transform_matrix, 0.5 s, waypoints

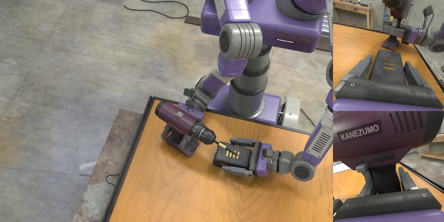R 519 -176 103, 97 -25 0, -25 -97 -2, 56. L 504 8 61, -2 -96 -28, -100 2 1, 89. Camera 1008 30 1196, -46 -20 -86, -30 95 -7
right matrix: -0.009 -0.247 0.969 0.519 -0.017 -0.969 -0.247 -0.176 1.000 -0.019 0.005 0.103; gripper: 0.056
left matrix: 0.002 -1.000 -0.021 0.504 -0.284 0.019 -0.959 0.008 0.959 0.008 -0.284 0.061; gripper: 0.089

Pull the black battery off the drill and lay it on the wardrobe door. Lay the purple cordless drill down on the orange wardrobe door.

right matrix: -0.016 -0.246 0.969 0.505 -0.033 -0.968 -0.247 -0.174 0.999 -0.036 0.008 0.101; gripper: 0.094
left matrix: 0.002 -1.000 -0.020 0.504 -0.284 0.018 -0.959 0.018 0.959 0.007 -0.284 0.065; gripper: 0.094
